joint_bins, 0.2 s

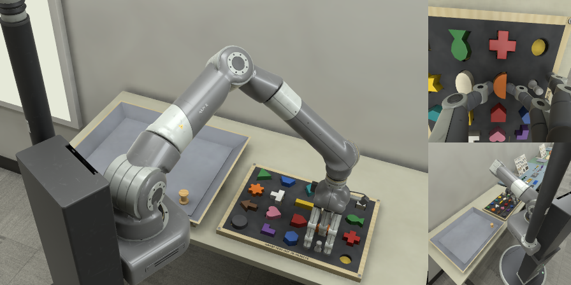R joints -18 67 -50 94 45 61 81, 609 -176 846, -3 -2 -100, -90 -43 3, 22, tips 0 -24 176, 30 100 173, 0 22 178, -30 100 174. Torso joints 840. Base. Camera -369 -734 2042, 52 57 -64, 75 -66 2

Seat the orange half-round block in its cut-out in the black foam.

128 128 128 128 128 128 128 12 128 128 128 128 128 128 128 128 128 128 128 128 128 128 128 128
